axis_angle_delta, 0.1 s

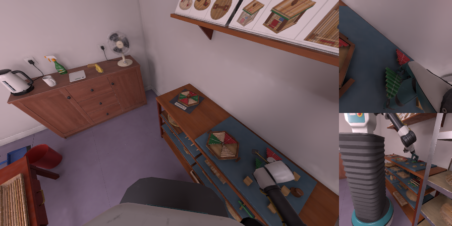R 322 -507 844, 0 0 -100, 63 -77 0, 63, tips 15 -6 124, 15 100 125, 6 44 74, -10 40 66, -22 39 60. Base. Camera 67 4 1559, 65 8 -75, 12 -99 0

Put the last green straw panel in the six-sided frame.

position: 0.0 0.0 -0.1; rotation: -0.55 -0.84 -0.03 0.2; gripper: 6.3; thumb: 0.0 0.0 0.0; index: 0.0 0.0 0.0; middle: 0.0 0.0 -0.1; ring: 0.0 0.0 -0.1; little: 0.0 0.0 -0.1
base: 0.0 0.0 0.0
